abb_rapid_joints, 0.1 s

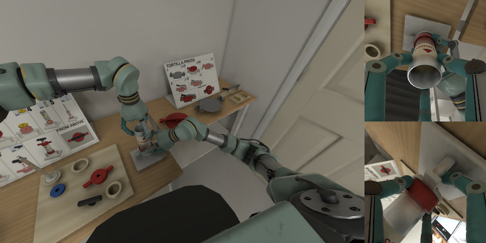R joints 40 33 -50 113 -139 68 33, 503 -11 52, 33 71 -62, -92 8 -39, 61, tips 0 -31 144, 31 18 147, -39 28 148. L joints 106 12 -103 89 -104 96 11, 501 3 175, 0 0 -100, 83 -56 0, 48, tips 0 30 147, 27 -17 146, -29 -17 147. Torso joints 344. Base. Camera 105 -30 575, 67 -25 -69, -35 -94 0
T_ROB_R: MoveAbsJ [39.6,32.6,-50.0,112.6,-139.3,68.0,33.4], vmax, fine, tool0;
T_ROB_R: g_MoveTo 60.8;
T_ROB_R: Set_thumb [0.0,-31.0,144.0];
T_ROB_R: Set_index [31.3,17.8,146.8];
T_ROB_R: Set_middle [-39.4,27.7,148.2];
T_ROB_L: MoveAbsJ [105.5,11.6,-103.2,88.8,-103.7,96.5,10.7], vmax, fine, tool0;
T_ROB_L: g_MoveTo 47.7;
T_ROB_L: Set_thumb [0.0,30.5,146.7];
T_ROB_L: Set_index [27.3,-16.5,146.2];
T_ROB_L: Set_middle [-28.8,-16.6,146.5];
Set_torso [344.1];
Set_base [0.0,0.0,0.0];

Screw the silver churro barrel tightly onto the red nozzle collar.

T_ROB_R: MoveAbsJ [39.4,32.8,-50.0,113.0,-139.0,68.0,33.2], vmax, fine, tool0;
T_ROB_R: g_MoveTo 46.3;
T_ROB_R: Set_thumb [0.0,-13.2,137.3];
T_ROB_R: Set_index [30.6,18.4,146.7];
T_ROB_R: Set_middle [-25.5,14.6,145.7];
T_ROB_L: MoveAbsJ [105.5,11.4,-104.2,88.9,-103.0,95.3,-1.8], vmax, fine, tool0;
T_ROB_L: g_MoveTo 29.3;
T_ROB_L: Set_thumb [0.0,7.5,135.7];
T_ROB_L: Set_index [-1.7,1.5,129.2];
T_ROB_L: Set_middle [3.2,1.4,128.5];
Set_base [-0.1,0.1,0.0];
